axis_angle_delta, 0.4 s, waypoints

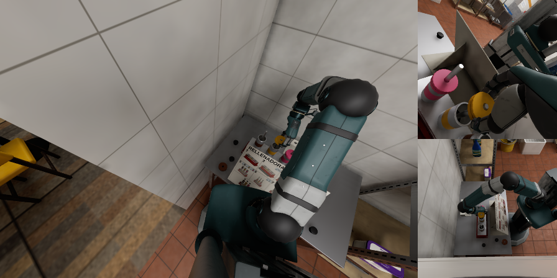R 471 -112 274, -2 10 -99, -99 12 3, 51, tips 14 13 124, 24 78 125, 6 81 125. Base. Camera 5 189 931, 49 12 -86, 24 -97 0

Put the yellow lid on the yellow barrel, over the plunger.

position: -0.2 0.0 -2.2; rotation: -0.24 -0.97 0.01 2.4; gripper: 3.6; thumb: 0.1 1.6 -0.2; index: -0.1 -0.6 -0.1; middle: 0.0 -0.8 -0.2
base: 0.0 0.0 0.0
